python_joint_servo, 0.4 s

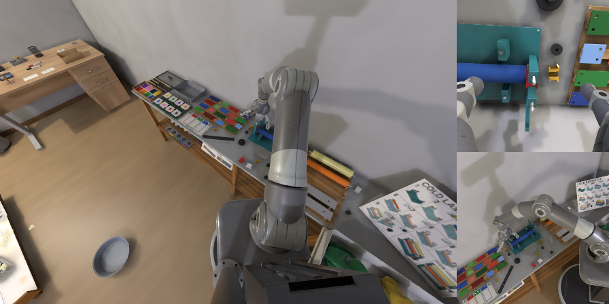R joints 14 54 7 74 -23 58 -67, 731 -111 132, 3 0 -100, 69 72 2, 137, tips 0 -82 176, 30 122 160, 0 79 178, -30 125 157. Torso joints 846. Base. Camera 10 151 896, 54 -4 -84, -8 -100 0
arm.servo_j([0.240, 0.949, 0.122, 1.292, -0.397, 1.021, -1.170])
arm.gripper.move(0.137)
arm.move_thumb(0.000, -0.082, 0.176)
arm.move_index(0.030, 0.122, 0.160)
arm.move_middle(0.000, 0.079, 0.178)
arm.move_ring(-0.030, 0.125, 0.157)
torso.move(0.846)
base.move(0.000, 0.000, 0.000)

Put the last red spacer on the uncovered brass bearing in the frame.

arm.servo_j([0.205, 0.811, 0.121, 1.598, -0.351, 0.839, -1.024])
arm.gripper.move(0.109)
arm.move_thumb(0.000, -0.071, 0.176)
arm.move_index(0.030, 0.125, 0.156)
arm.move_middle(0.000, 0.060, 0.178)
arm.move_ring(-0.030, 0.124, 0.158)
